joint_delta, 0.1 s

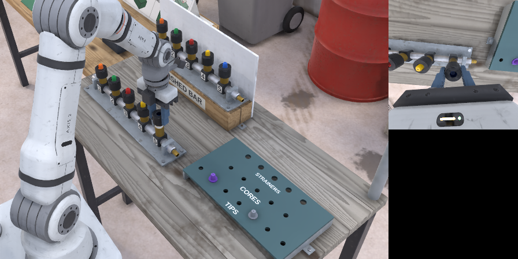R joints -28 21 117 0 43 -167, 462 210 124, -1 0 -100, 25 -97 0, 37. Torso joints 517. Base. Camera -29 -668 1048, 41 59 -70, 82 -58 -1

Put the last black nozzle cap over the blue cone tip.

R500515509500475499464 B500500500
